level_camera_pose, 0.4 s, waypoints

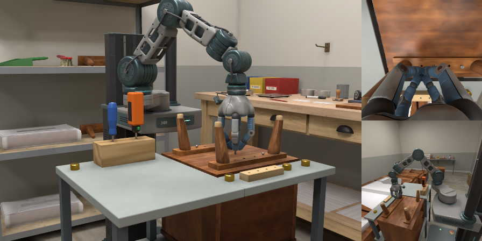R 176 255 1182, 1 100 -1, 98 -1 -20, 5, tips 0 -12 157, 12 0 157, 0 12 158, -12 0 157. Base. Camera 321, 0 15 99, 100 0 0
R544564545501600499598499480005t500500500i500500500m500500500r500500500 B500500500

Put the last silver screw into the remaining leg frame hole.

R543565546500600500598500480000t500512494i484500491m500481490r517500490
